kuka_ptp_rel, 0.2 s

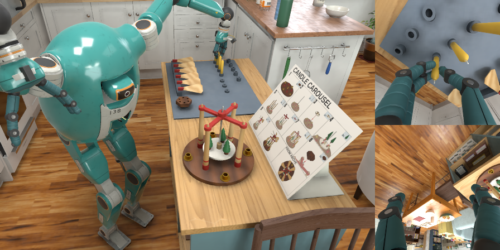R joints 97 127 -39 124 121 -93 -57, 334 -387 339, 34 0 -94, 0 100 0, 126, tips 0 -75 146, 12 74 147, -12 74 147. L joints 102 135 -112 86 -73 77 -126, 160 716 80, -14 0 -99, -4 -100 0, 3, tips 0 10 145, 12 -11 146, -12 -10 147. Torso joints 427. Base. Camera 901 -633 728, -46 66 -60, 82 58 1

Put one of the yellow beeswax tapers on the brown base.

L: PTP_REL {A1 1.14, A2 0.59, A3 0.71, A4 -0.03, A5 -0.85, A6 1.66, A7 0.10}
L: GRIP(0.0)
